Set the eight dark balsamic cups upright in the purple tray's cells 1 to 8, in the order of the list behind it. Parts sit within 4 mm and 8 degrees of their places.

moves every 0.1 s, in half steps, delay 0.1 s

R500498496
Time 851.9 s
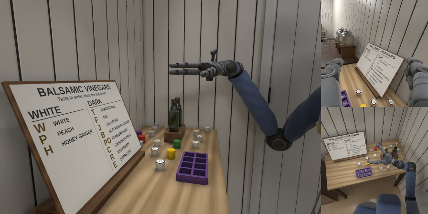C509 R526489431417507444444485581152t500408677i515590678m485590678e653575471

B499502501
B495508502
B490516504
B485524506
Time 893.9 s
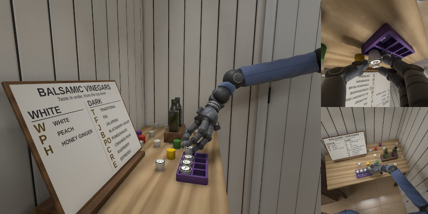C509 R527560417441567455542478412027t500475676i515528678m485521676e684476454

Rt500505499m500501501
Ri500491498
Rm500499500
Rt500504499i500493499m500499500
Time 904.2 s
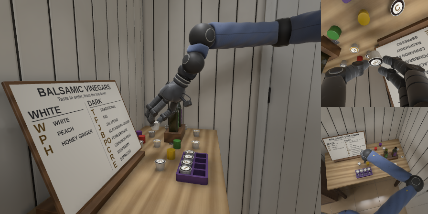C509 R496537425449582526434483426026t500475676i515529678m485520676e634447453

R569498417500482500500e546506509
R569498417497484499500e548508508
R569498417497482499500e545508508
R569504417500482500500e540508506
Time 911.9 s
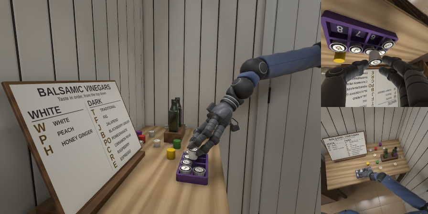C509 R529553393434571476513480403027t500475676i515528678m485522677e683469455

R518508495t500505499m500499500
R505502497t500504499i500494498m500501500
Rt500503499
Ri500495499m500502500
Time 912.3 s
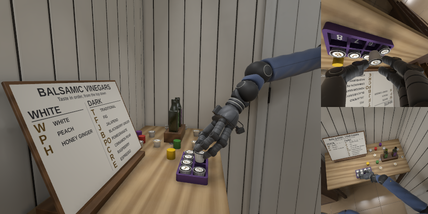C509 R533554393434570473517479404027t500475677i515528678m485521677e688470454

R501500497t500502499
R499516498t500503499i500494499
R498534496t500504499i500493498
R498538496t500505499i500493498m500499500
R498530496
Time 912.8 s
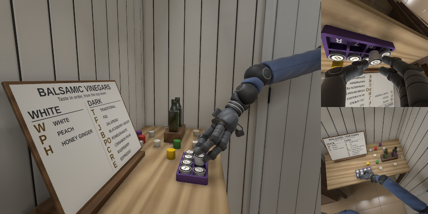C509 R533558393434571473517479404028t500474676i515528678m485523677e688473454

R499516498
hold
Rt500504499i500494499
Rt500503499m500501500
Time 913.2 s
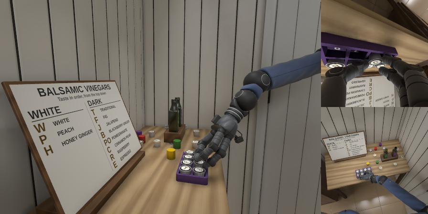C509 R532563393434570473517479404027t500475677i515528678m485522677e687475453

Rt500502499i500496499
Rt500501500i500498500m500501500
R499496498t500499500i500501500
R499494498t500498500i500502500m500502500
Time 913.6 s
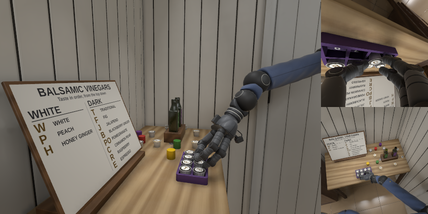C509 R532563393434570473517479404028t500475677i515528679m485523677e687475453

Rt500496500i500503500m500503500
R500496496t500496500i500504500m500504500
Rt500496500i500502499m500504500
Ri500500499
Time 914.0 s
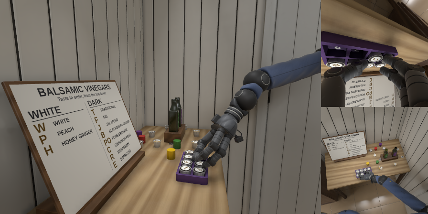C509 R532562393434570473517479404034t500471677i515531679m485525677e687475453

Ri500498500m500503501
R499492498t500496500i500502500m500506501
R498472501t500494500i500504500m500507501
R491450505t500495500m500506500e504474503
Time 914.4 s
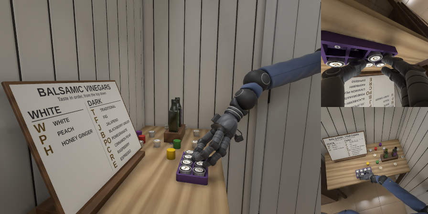C509 R532561393434570473517479404041t500467677i515532678m485530678e687475453

R468446524e485468506
R442456545500498500500m500502500e465476507
R428468560503490496500e441476509
R422472562506480494500e428468509
